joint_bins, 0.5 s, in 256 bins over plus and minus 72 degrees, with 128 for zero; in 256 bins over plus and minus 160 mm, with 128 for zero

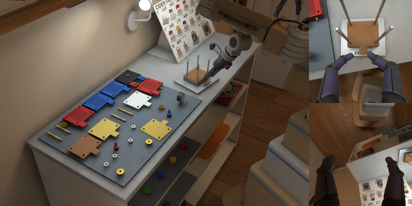R joints 133 10 -116 95 -69 39 84, 387 -134 267, 0 0 -100, 0 100 0, 126, tips 0 -74 146, 0 74 147. L joints 102 21 -125 120 -70 -33 -66, 414 244 63, 46 15 -88, 28 -96 -1, 34, tips 0 26 146, 0 -25 146. Torso joints 500. Base. Camera -494 1073 871, 67 -41 -62, -52 -85 0

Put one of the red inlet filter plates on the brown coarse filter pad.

128 128 128 128 128 128 128 255 128 128 128 128 128 128 146 165 127 148 123 135 117 70 128 128 128 128 128 128 128 128 128 128
